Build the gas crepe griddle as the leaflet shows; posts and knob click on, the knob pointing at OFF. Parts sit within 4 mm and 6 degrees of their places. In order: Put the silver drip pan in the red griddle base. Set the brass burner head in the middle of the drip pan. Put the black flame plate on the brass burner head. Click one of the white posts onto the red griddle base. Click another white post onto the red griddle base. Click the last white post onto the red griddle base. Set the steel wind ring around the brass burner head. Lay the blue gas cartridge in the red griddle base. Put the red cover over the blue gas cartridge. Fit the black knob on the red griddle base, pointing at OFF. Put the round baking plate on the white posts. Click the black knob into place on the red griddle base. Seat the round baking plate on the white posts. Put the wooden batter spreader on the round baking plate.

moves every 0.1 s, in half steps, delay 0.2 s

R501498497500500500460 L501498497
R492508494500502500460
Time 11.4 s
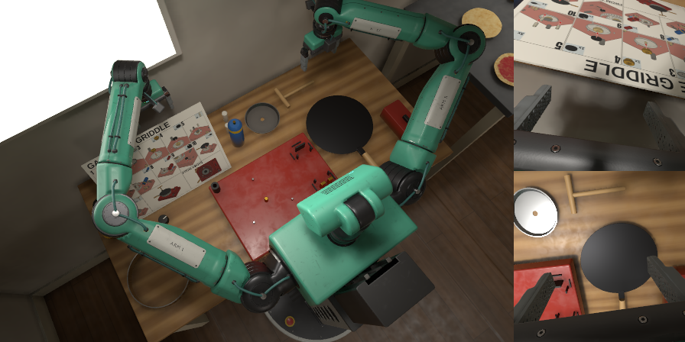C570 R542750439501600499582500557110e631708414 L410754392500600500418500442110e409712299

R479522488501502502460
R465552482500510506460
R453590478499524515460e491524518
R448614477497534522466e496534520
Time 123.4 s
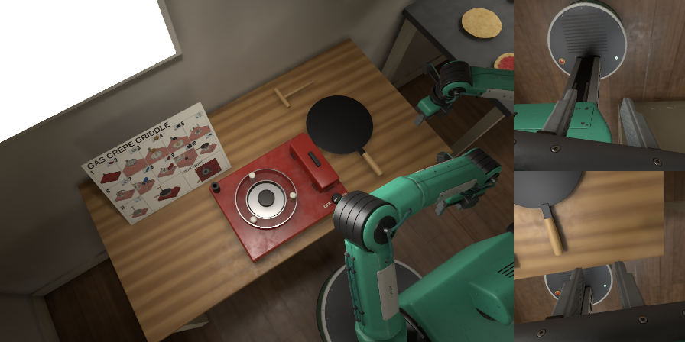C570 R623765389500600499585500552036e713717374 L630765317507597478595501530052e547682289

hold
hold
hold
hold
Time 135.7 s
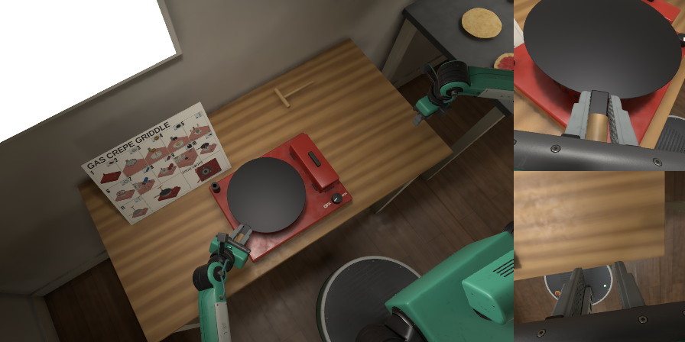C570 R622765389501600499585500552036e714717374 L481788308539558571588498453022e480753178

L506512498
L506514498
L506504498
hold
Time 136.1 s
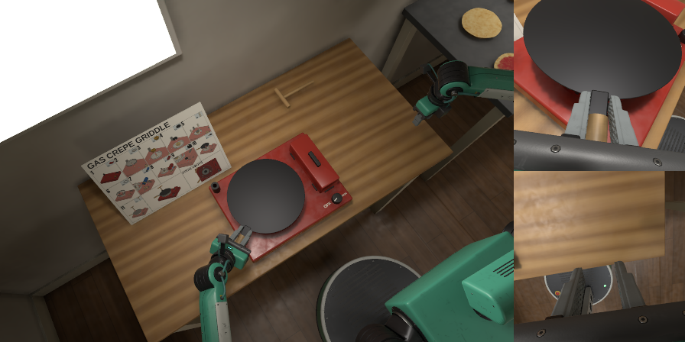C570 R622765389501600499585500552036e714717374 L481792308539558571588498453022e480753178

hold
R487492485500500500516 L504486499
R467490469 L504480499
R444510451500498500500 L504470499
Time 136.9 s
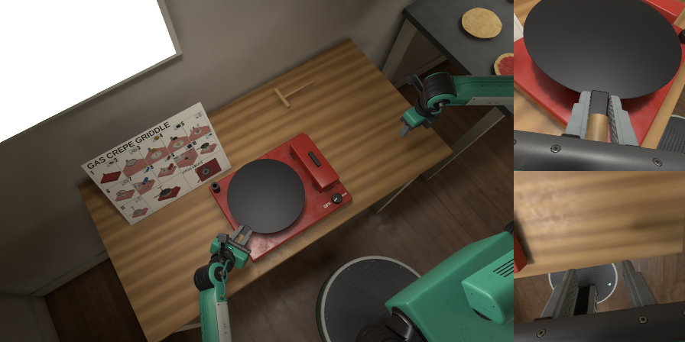C570 R608769378501600499584500554052e699713377 L481789308539559571588498453022e480753178

R418552430499494503500e397500513 L506466500
R418552430498494501500e396504509 L506474498
R418552430500492500500e390508505 L504480499
R417550428501492502500e390512498 L504484499
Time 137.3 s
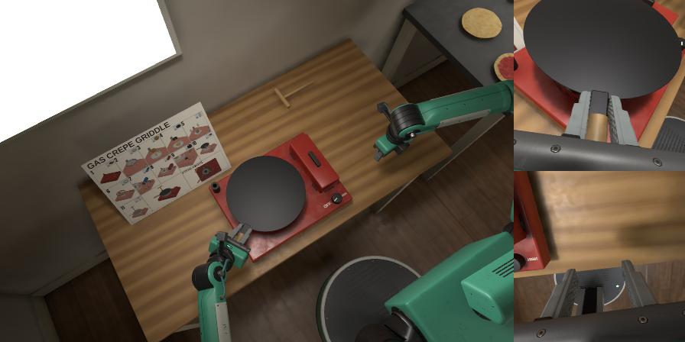C570 R590781363501600499581500558052e677713380 L481783308539558571588498453022e480753178

R420550430499492503500e390516492
R423550433499494503500
R429544439501496502500
R444534451
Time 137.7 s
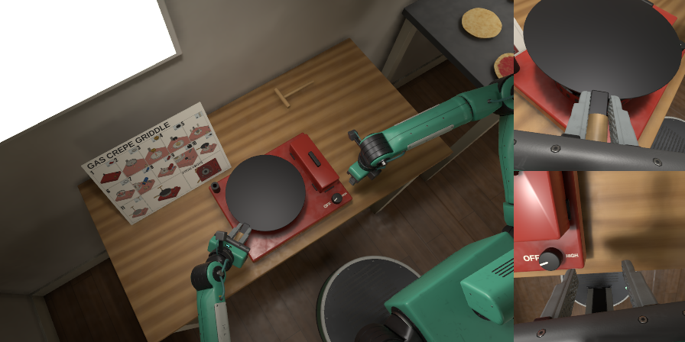C570 R571793347501600499578500563052e652716378 L481782308539558571588498453022e480753178

R461524464
R481512481
hold
hold
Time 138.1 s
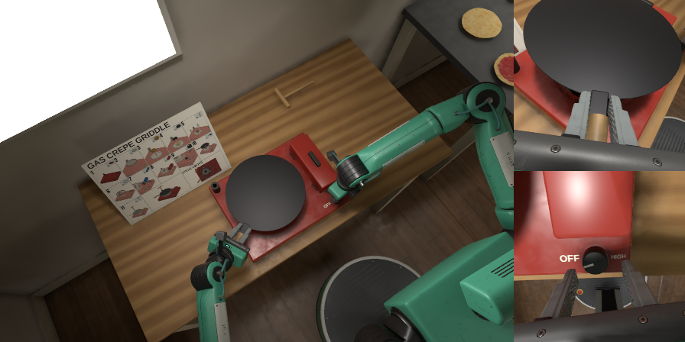C570 R559800338501600499577499564052e639719375 L481782308539558571588498453022e480753178

hold
hold
hold
L506490500
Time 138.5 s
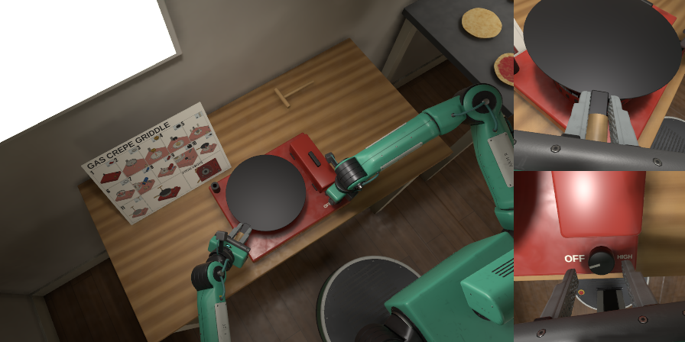C570 R559800338501600499577500564052e640719375 L481782308539558571588498453022e480753178

R506498500 L511488501
hold
hold
hold
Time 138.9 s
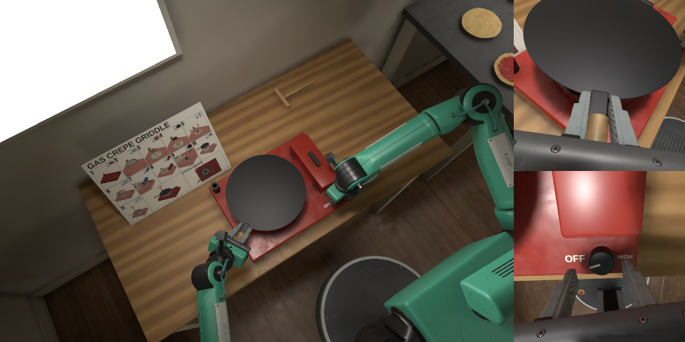C570 R559800338501600499577500564052e640719376 L482782308539558571588498453022e480753178

hold
R503508501498498501500
R503518503
R505528503500498500500e492514503
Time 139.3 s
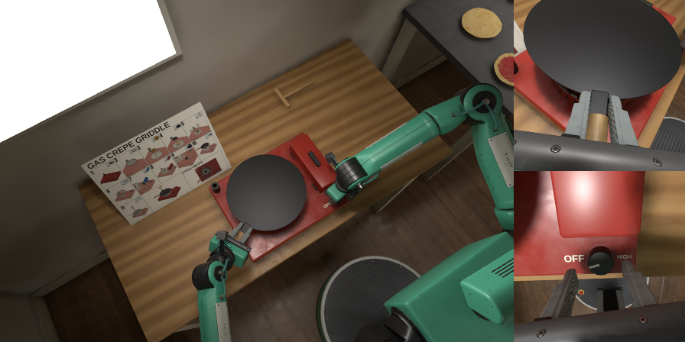C570 R559801338501600499577500564052e640720376 L482782308539558571588498453022e480753178

R504532499e487514500
R504526499e490514501
R502512499
R504502499
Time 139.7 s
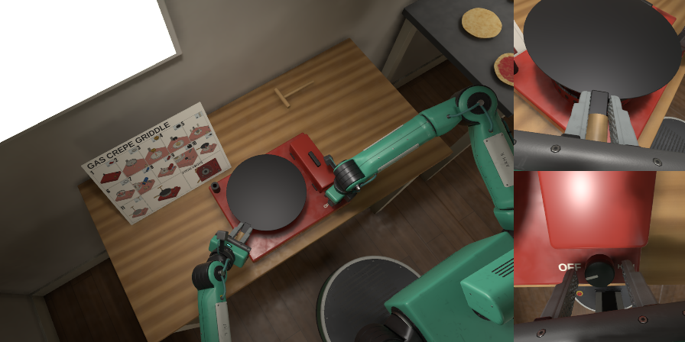C570 R559808338501600499576500565052e639722376 L482782308539558571588498453022e480753178

R504500499
hold
R504498499500500500460
R504496499500500500460
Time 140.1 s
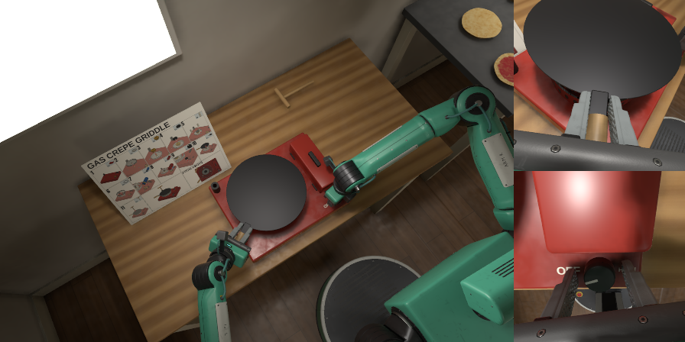C570 R559808338501600499576500565052e638723376 L482782308539558571588498453022e480753178

R504496499500500500460
R502498499501500502490
R502498499501500502490
R504498499500500500490
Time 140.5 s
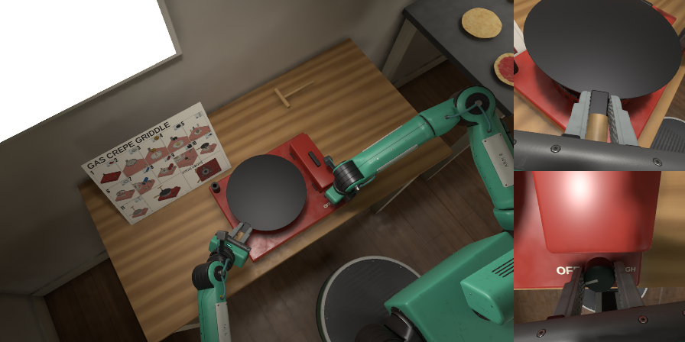C570 R559808338501600499576500565035e638723376 L482782308539558571588498453022e480753178

hold
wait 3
R504494499
R504490499
R503490497
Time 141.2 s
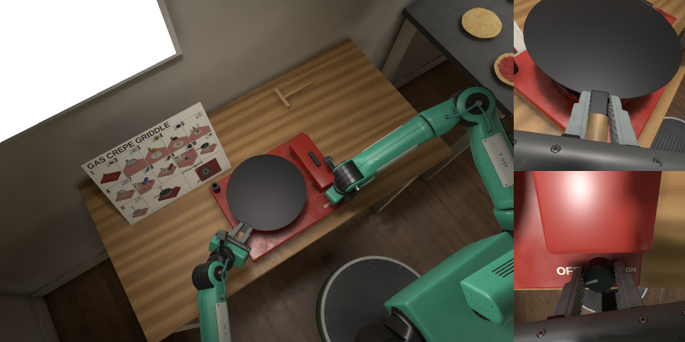C570 R559808338501600499576500565035e638723376 L482782308539558571588498453022e480752178

R503492497
R504492499
R502490499
R504492499
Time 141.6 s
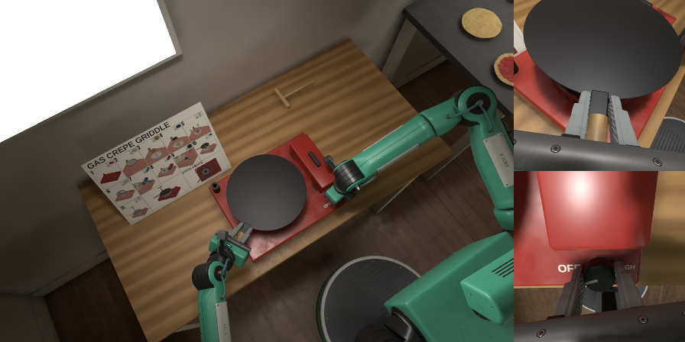C570 R559807338501600499576500565035e639722376 L482782308539558571588498453022e480752178

R504494499
R504494499
R504494499
R504494499
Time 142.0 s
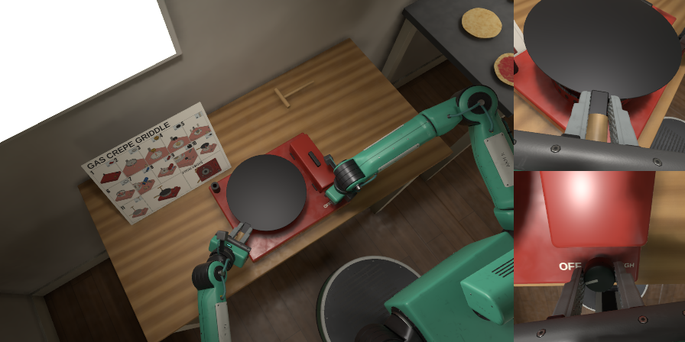C570 R559805338501600499576500565035e639722376 L482782308539558571588498453022e480752178

hold
hold
hold
R504492499
R504488499500502500500
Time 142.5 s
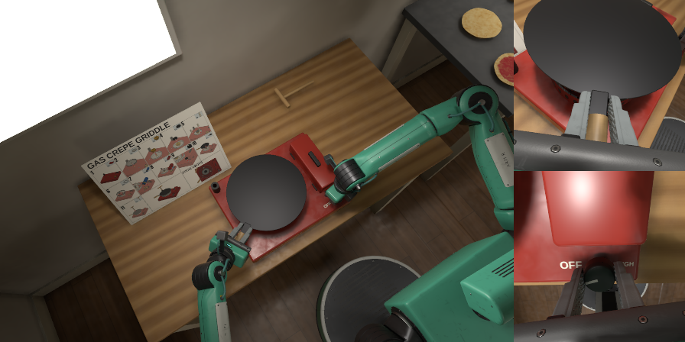C570 R559805338501600499576500565035e639721376 L482782308539558571588498453022e480752178

R504488501501516502500
R504490501499530504500
R504494501499536504500
R504498501501534502500e498488494
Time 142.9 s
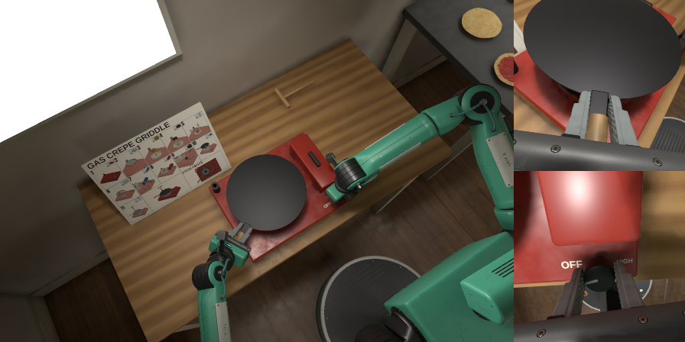C570 R559803338499600499583501555035e640720376 L482782308539558571588498453022e480752178

R504498499501520502500
hold
hold
R502498499500500500500
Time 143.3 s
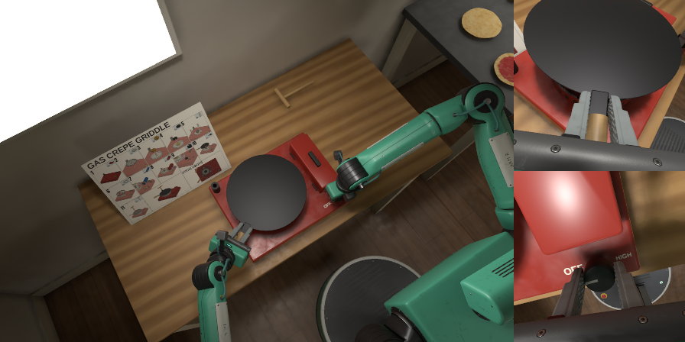C570 R559803338498600499591502541035e641718375 L482782308539558571588498453022e480753178

hold
R504500499
R504504499
R504508499503500501500
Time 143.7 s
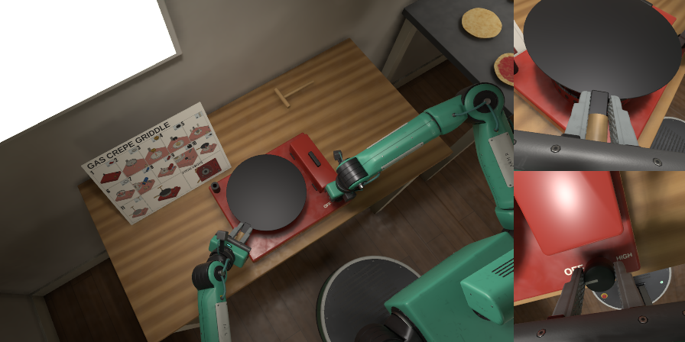C570 R559803339498600499591502541035e641718375 L482782308539558571588498453022e480753178

R504510499
R502512499
R502514499
R504514499
